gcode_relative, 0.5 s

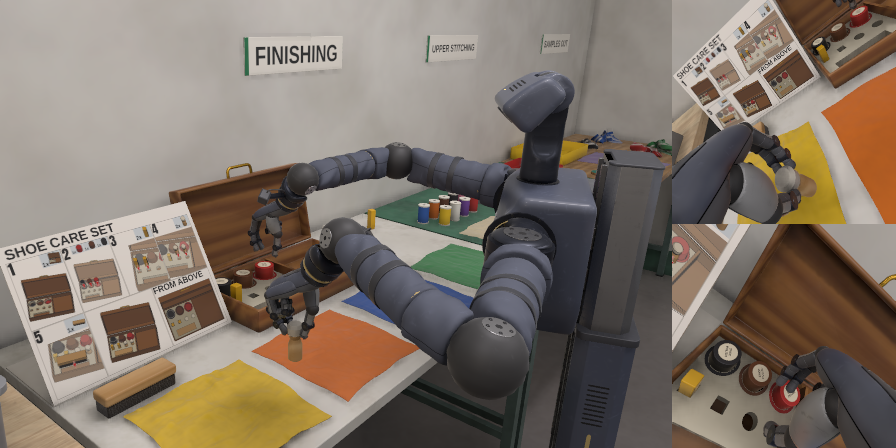R 653 -55 137, 1 0 -100, 92 -40 1, 43, tips 15 18 124, 23 75 125, 6 75 125, -10 40 66, -21 39 60. L 430 320 155, 0 -1 -100, -97 26 0, 20, tips 15 -27 124, 24 -63 125, 6 -63 125, -10 -43 56, -22 -42 51. Base. Camera 85 1201 680, 28 -90 -33, -95 -31 3

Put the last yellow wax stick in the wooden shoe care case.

T1 G91 G1 X-36.7 Y-102.6 Z2.4 A0.1 B0.1 C-1.4 S42.6
T2 G91 G1 X0.0 Y0.0 Z0.0 A0.0 B0.0 C0.0 S5.2
